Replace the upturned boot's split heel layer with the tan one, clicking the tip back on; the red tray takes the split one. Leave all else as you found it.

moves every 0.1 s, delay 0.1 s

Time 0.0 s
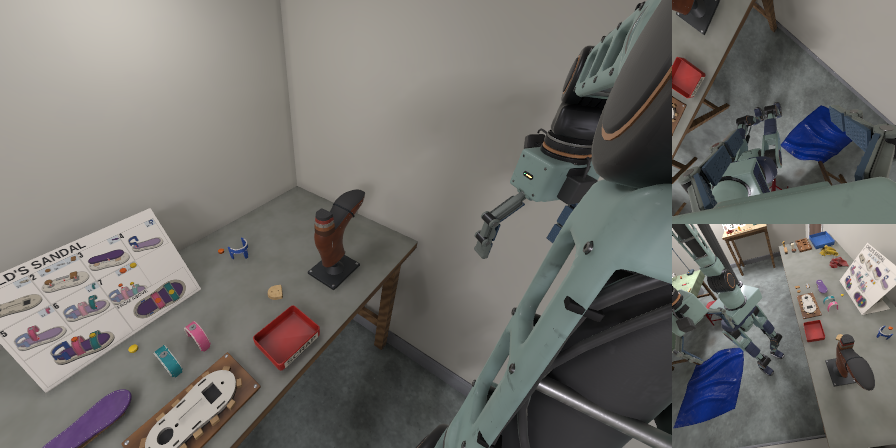C538 R580593349500600500598500522138e536506274

hold
B501499503
B504495510
B508489519
B512483529
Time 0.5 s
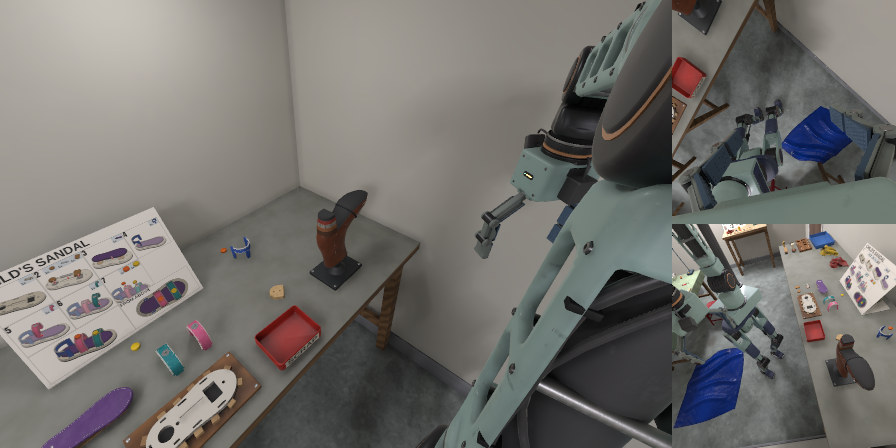C538 R580593349501600500598499522138e536506274

B515479539
B518476547
B521472553
B524469558
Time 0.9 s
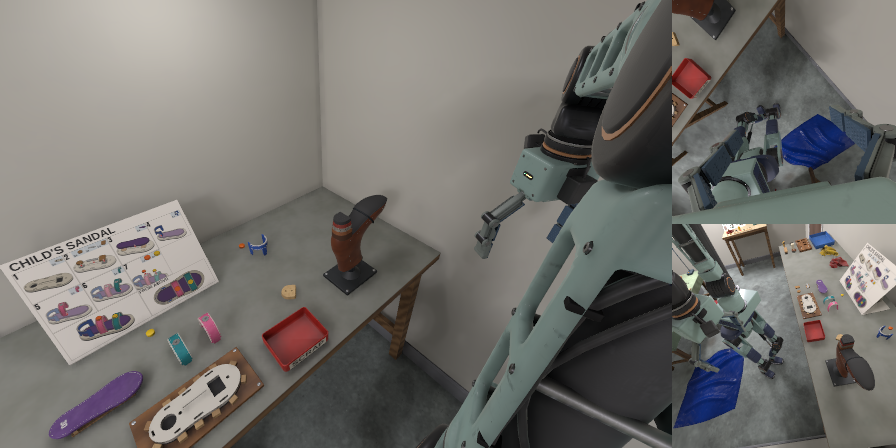C538 R580593349501600500598499522138e535506273

B525468561
B526466565
B527466565
B526467564
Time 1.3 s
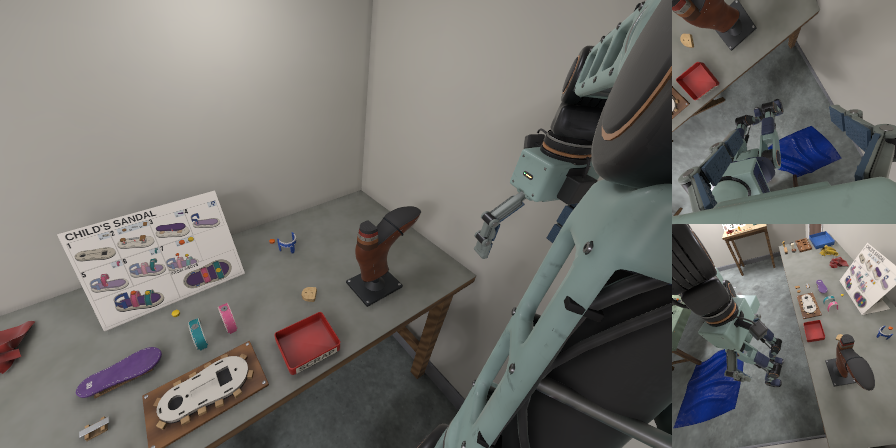C538 R580593349501600500598499522138e535506272

B525468562
B524469559
B522471554
B519475547
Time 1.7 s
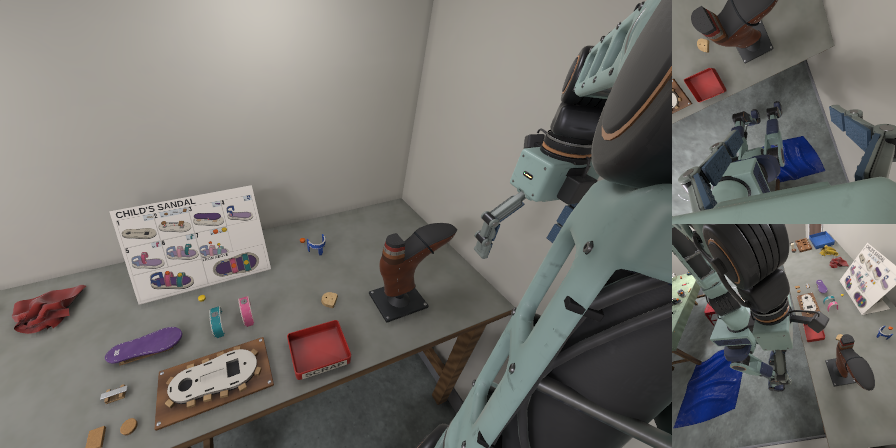C538 R580593349501600500598499522138e535506272

B516479540
B512483532
B509488524
B505493514
